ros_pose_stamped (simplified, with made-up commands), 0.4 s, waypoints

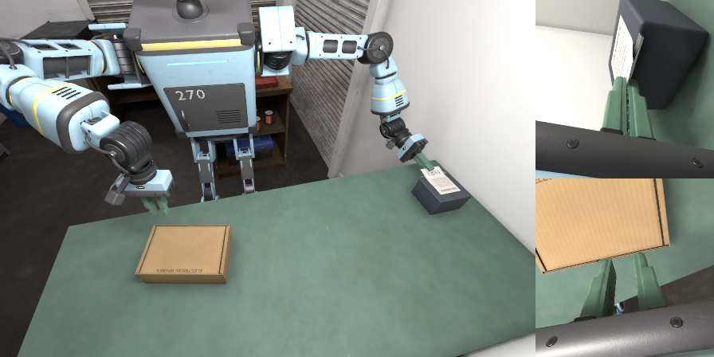R 489 -120 190, 9 -1 -100, -12 -99 0, 20. L 330 768 83, 92 31 -23, -23 -2 -97, 0. Base. Camera 884 132 701, -68 6 -73, 11 99 -1
right_pose: {position: {x: 0.4894, y: -0.1198, z: 0.1900}, orientation: {x: 0.997, y: -0.061, z: 0.043, w: 0.003}}
right_gripper: {position: 0.0205}
left_pose: {position: {x: 0.3301, y: 0.7684, z: 0.0831}, orientation: {x: -0.623, y: 0.474, z: -0.352, w: 0.513}}
left_gripper: {position: 0.0002}
base: {forward: 0.0000, left: 0.0000, turn_left: 0.000}

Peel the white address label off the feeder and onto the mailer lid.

right_pose: {position: {x: 0.4899, y: -0.1189, z: 0.1904}, orientation: {x: 0.997, y: -0.061, z: 0.043, w: 0.004}}
left_pose: {position: {x: 0.3370, y: 0.7680, z: 0.1188}, orientation: {x: -0.629, y: 0.480, z: -0.344, w: 0.505}}
left_gripper: {position: 0.0000}
base: {forward: 0.0000, left: -0.0001, turn_left: 0.000}
